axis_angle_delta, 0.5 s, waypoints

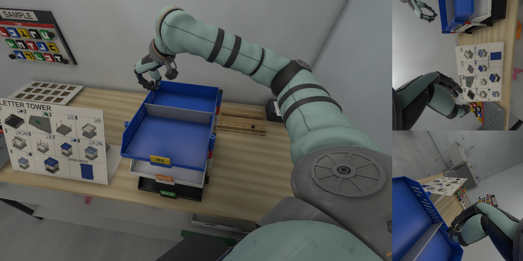R 528 -201 367, 19 -19 -96, 70 71 0, 10, tips 13 28 104, 18 50 105, 3 51 105. L 508 244 396, 55 44 -71, -53 84 11, 28, tips 13 -19 105, 18 -59 106, 3 -59 105. Base. Head -34 46. Camera 74 -45 671, 55 -39 -73, -56 -83 2

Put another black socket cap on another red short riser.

right position: -1.9 10.1 -3.9; rotation: 0.02 -0.02 1.00 12.3; gripper: 0.0; thumb: 0.0 0.4 -0.1; index: -0.1 -0.4 -0.2; middle: 0.0 -0.1 -0.1
left position: 0.0 0.1 0.0; rotation: -0.40 -0.84 -0.36 0.1; gripper: 2.8; thumb: 0.0 0.0 0.0; index: 0.0 0.0 -0.1
base: 0.0 0.0 0.0
head: 0.0 -0.1
